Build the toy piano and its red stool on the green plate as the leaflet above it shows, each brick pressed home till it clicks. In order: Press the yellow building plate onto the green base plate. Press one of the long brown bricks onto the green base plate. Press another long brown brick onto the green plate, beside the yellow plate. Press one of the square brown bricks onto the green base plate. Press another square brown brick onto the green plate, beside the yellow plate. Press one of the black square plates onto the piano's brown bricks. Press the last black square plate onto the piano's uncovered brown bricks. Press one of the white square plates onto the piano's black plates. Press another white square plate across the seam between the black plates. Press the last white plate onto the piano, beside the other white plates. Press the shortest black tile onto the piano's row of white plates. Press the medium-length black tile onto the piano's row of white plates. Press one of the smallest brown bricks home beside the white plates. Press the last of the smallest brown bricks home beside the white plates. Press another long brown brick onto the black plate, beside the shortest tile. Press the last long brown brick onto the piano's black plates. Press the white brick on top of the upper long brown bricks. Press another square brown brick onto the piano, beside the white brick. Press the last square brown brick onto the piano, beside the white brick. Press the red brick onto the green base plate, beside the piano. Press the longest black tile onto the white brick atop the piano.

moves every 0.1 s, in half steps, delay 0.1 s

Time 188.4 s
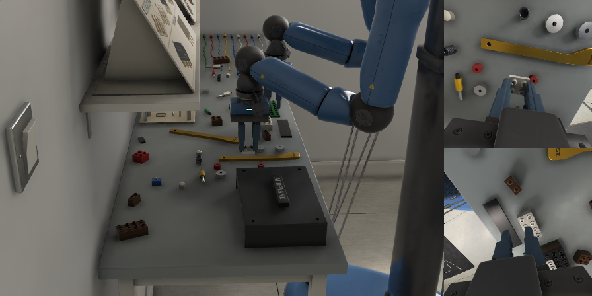C525 R539663673500600500404500526023e617620667 L518667610500600501600500503025e583624567

B500470500
B500464501
B500459501
B499454500
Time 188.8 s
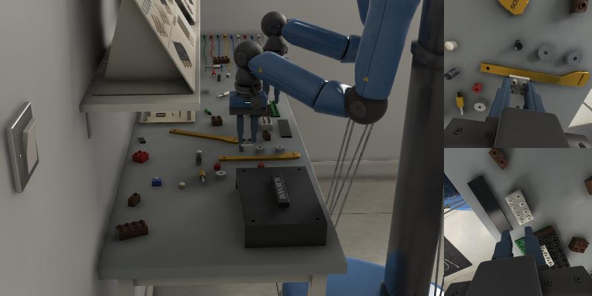C525 R538663687500600500404500526023e616620680 L517667623500600500600500503025e583624580

B499450500
B500448501
B500445501
B500444500
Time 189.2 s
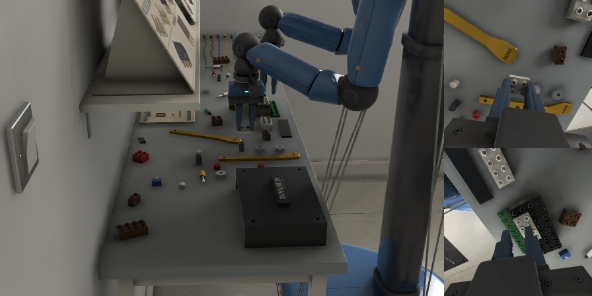C525 R538663708500600500403500526023e616620701 L517667645500600500600500503025e582624602

B500443500
B500444501
B499445501
B499447501
